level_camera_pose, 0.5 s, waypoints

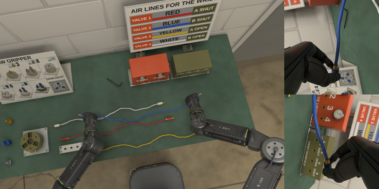R 275 1084 246, 55 63 55, -72 3 69, 3, tips 14 28 104, 13 51 106, 5 38 52, -9 36 47, -18 35 42. L -288 1089 145, -71 63 32, -44 -3 -90, 3, tips 14 -30 104, 13 -52 106, 5 -38 52, -9 -36 47, -19 -35 43. Base. Camera 1263, 0 97 23, 100 0 0
R569771312555563555428503569003t500500500i500500500m500500500r500500500l500500500 L428772286429563532456497410003t500500500i500500500m500500500r500500500l500500500 B500500500

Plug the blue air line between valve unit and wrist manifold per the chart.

R571772313555563555428503569000t500513496i502486495l501499501 L431772288429563532457496410000t501486495i502514495 B548421500
